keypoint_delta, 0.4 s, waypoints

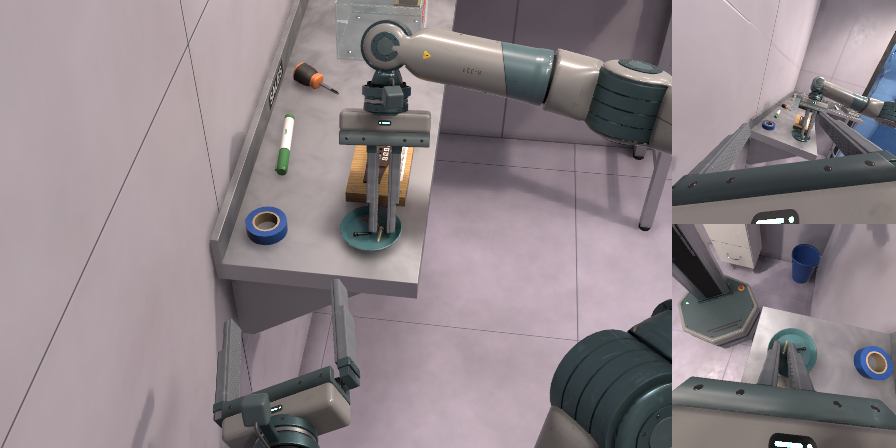R 31 992 948, -5 84 -54, -100 0 9, 14. L -91 843 667, -5 7 100, 91 -41 7, 128. Camera 1014, -3 72 69, 100 4 0

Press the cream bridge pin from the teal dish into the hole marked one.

R498501500489500502517500499 L500500499500500501500500501
